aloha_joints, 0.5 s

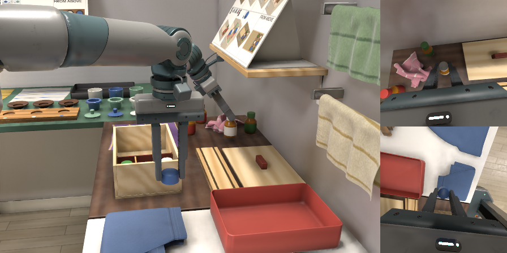R joints 122 60 -125 103 -76 81 -52, 571 -420 164, 0 0 -100, -100 1 0, 36. L joints 83 20 -85 75 53 -71 60, 856 99 97, 57 0 -82, 0 -100 0, 29. Torso joints 624. Base. Camera 476 -1122 532, 18 92 -35, 98 -19 0
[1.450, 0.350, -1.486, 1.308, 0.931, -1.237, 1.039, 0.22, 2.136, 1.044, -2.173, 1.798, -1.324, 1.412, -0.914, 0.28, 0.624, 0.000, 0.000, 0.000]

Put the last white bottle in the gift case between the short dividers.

[1.489, 0.426, -1.483, 1.628, 0.926, -1.404, 1.228, 0.18, 2.134, 1.044, -2.174, 1.798, -1.325, 1.410, -0.914, 0.24, 0.625, 0.000, 0.000, 0.001]
